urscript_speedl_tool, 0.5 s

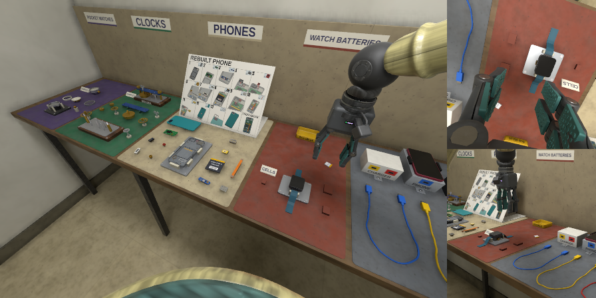R 298 353 378, 0 100 0, -90 1 44, 56. Base. Camera 515, 0 66 75, 100 0 0

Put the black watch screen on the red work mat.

speedl(in_tool([0.064, 0.099, 0.099, 0.01, 0.01, 0.00]), a=5)
rq_move(127)
set_base([0.000, 0.000, 0.000])
